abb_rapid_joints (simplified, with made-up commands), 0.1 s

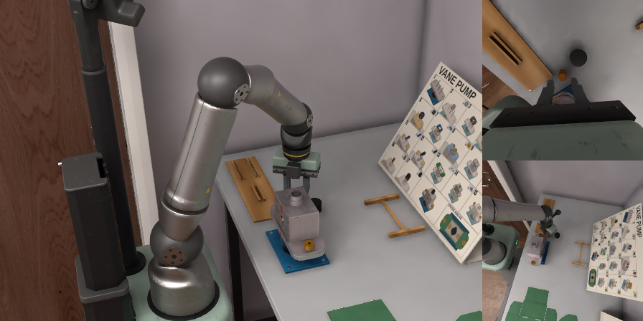R joints 17 15 52 125 -16 47 166, 377 185 929, 0 0 -100, 85 -52 0, 34. Torso joints 461. Base. Camera -107 -1229 1993, 20 82 -54, 96 -27 -5
MoveAbsJ [17.5,15.0,51.6,125.0,-16.4,46.7,165.8], v10, fine, tool0;
g_MoveTo 33.8;
Set_torso [461.3];
Set_base [0.0,0.0,0.0];

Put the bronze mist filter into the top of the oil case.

MoveAbsJ [17.0,15.5,51.1,125.1,-16.9,46.3,166.2], v20, fine, tool0;
Set_base [0.1,0.1,0.0];
